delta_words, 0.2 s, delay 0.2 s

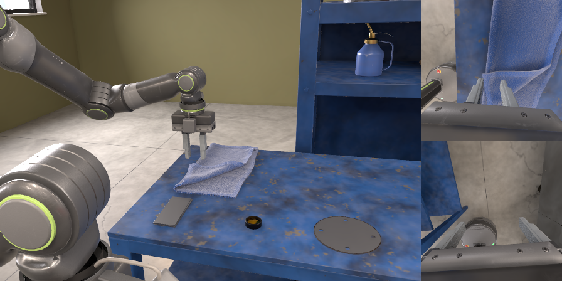R -123 339 245, 0 100 0, -29 0 -96, 110. L -59 396 966, 0 100 -1, 96 0 -26, 34. Camera 453, -1 35 94, 100 4 0

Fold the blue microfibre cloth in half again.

R right 0 L left 8 down 26 away 4 tipaway 0
